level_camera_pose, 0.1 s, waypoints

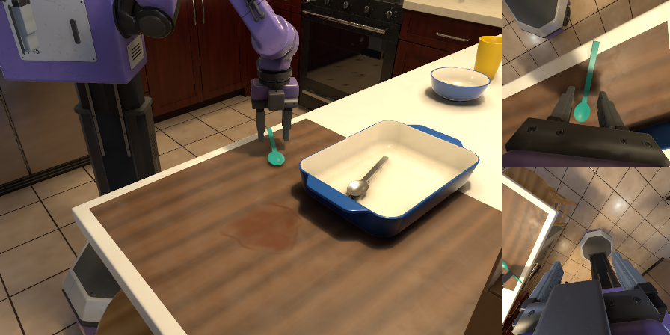R -431 208 716, 0 100 0, -99 0 10, 94. L 44 443 808, 0 100 0, 100 0 6, 44. Camera 1398, -1 55 84, 100 1 0
R392552429500600500401500510094 L511611452500600500600500506044

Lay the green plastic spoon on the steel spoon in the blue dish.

L511616452
